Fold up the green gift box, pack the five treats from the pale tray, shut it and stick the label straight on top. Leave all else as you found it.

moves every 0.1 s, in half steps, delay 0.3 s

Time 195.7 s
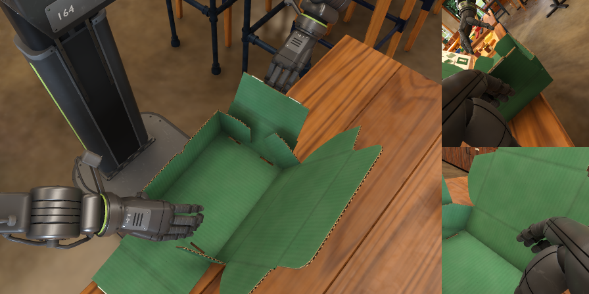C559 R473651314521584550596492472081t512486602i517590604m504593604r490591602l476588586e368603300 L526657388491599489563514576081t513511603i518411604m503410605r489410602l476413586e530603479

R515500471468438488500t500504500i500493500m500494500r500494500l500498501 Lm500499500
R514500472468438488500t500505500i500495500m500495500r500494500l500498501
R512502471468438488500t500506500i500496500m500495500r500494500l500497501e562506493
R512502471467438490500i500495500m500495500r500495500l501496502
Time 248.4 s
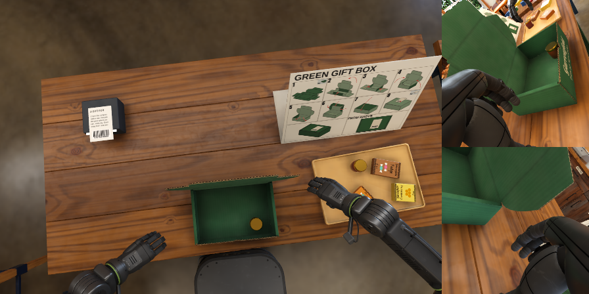C581 R575739250499600499427500569056t512505605i518574606m503574605r490574602l477576592e640687178 L451730211514598511420518442052t512493605i518428605m504428605r489428602l477426592e392670131

R656500571502578498500
R612500549502556498500
R560500526
hold
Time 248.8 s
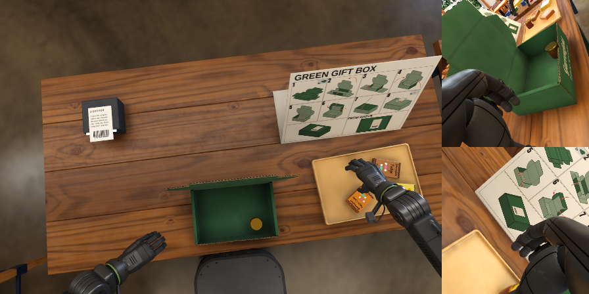C581 R602739264499600499466500594059t512503605i518575606m503575605r490576602l477577591e642684175 L451730211514598511420518442052t512493605i518428605m504428605r489428602l477426592e392670131

hold
hold
hold
hold
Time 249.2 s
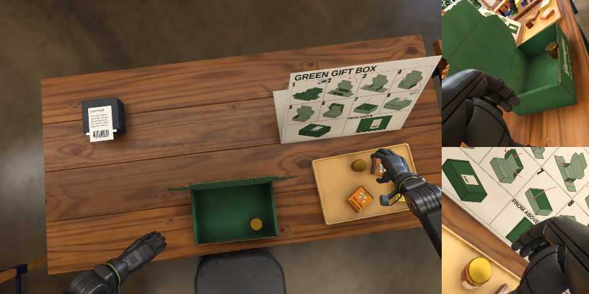C581 R617740270499600500489500599060t512503605i518575606m503575605r490576602l477577591e642685176 L451730211514598511420518442052t512493605i518428605m504428605r489428602l477426592e392670131

hold
R498498498
hold
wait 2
R488532510e488512518
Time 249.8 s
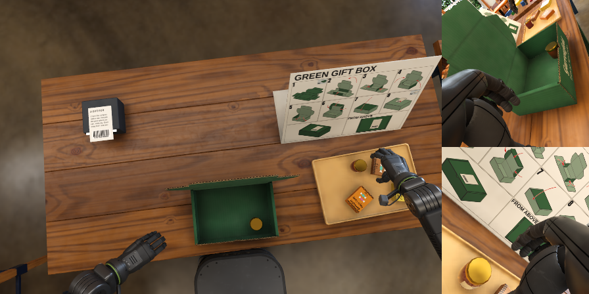C581 R617740270500600500489500599060t512503605i518575606m503575605r490576602l477577591e642685176 L451730211514598511420518442052t512493605i518428605m504428605r489428602l477426592e392670131

R476568520
R474596520
R480604514
R490586504
R498564500
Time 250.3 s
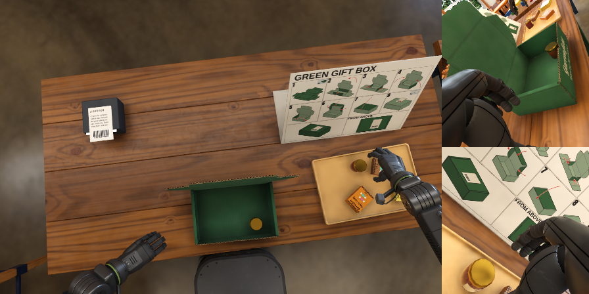C581 R615744272500600500489500599060t512503605i518575606m503575605r490576602l477577591e640687178 L451730211514598511420518442052t512493605i518428605m504428605r489428602l477426592e392670131

R500542498
R500530498
R498518498
hold
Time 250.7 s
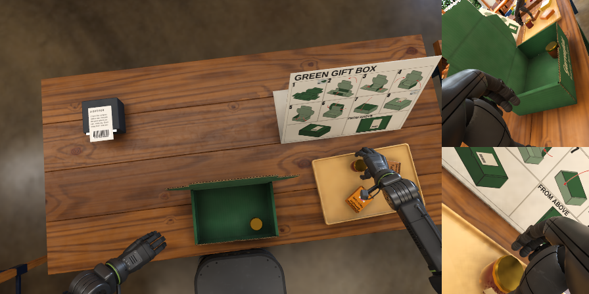C581 R612759274500600500489500599060t512503605i518575606m503575605r490576602l477577591e636693182 L451730211514598510420518442052t512493605i518428605m504428605r489428602l477426592e392670131

hold
Rt500502500i500498500m500497500r500497500l500494501
Rt500507500i500493500m500492500r500492500l500488501
Rt500511500i500489500m500488500r500488500l500486501
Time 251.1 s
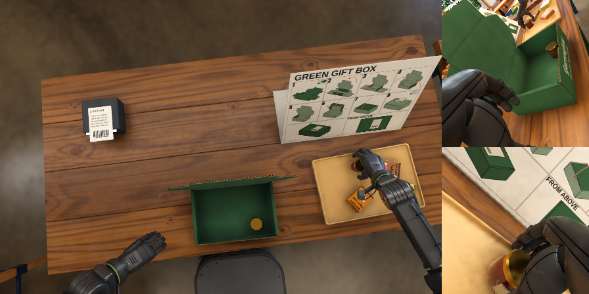C581 R612763274500600500489500599060t512503605i518575606m503575605r490576602l477577591e635695182 L451730211514598510420518442052t512493605i518428605m504428605r489428602l477426592e392670131

Rt500511500i500489500m500488500r500488500l500488500
Rt500510500i500488500m500489500r500489500l500496500
Rt500503500i500494500m500502500r500495500l500497500
Rt500503499i500498499m500499499r500496500
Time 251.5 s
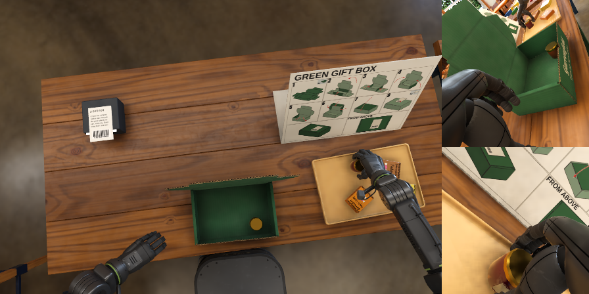C581 R612763274500600500489500599046t512509605i518568606m503568605r490568602l477566592e635695182 L451730211514598511420518442052t512493605i518428605m504428605r489428602l477426592e392670131

Rt501511498i499496499m500497499
R502496498t501513498i499494499m500495499
R500480498i499493499
R500462498t501513498i500490498m501494499r500498500l500497500
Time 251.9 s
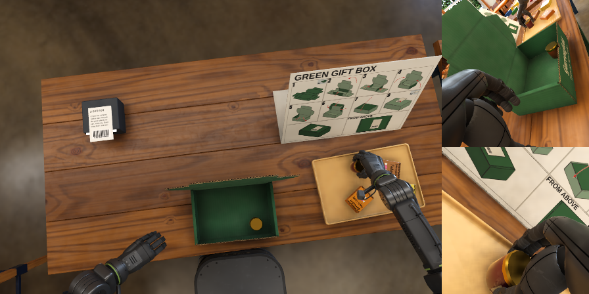C581 R612763274500600500489500599038t512512605i518562606m503564605r490558602l477560592e635695182 L451730211514598511420518442052t512493605i518428605m504428605r489428602l477426592e392670131

R500442498
R500428498t500513498i500491498r500498500
R500422498t500515497i499491498m500494498
R500424498t501517496i499490498m500493498
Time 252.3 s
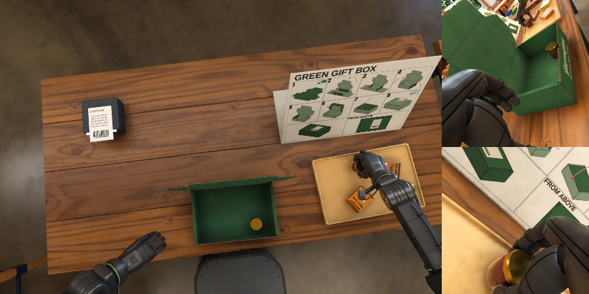C581 R613761274500600500489500599036t513514605i518562606m503563605r490556602l477558592e635694182 L451730211514598510420518442052t512493605i518428605m504428605r489428602l477426592e392670131

R500446498t501519496i499489498
hold
hold
R500496500
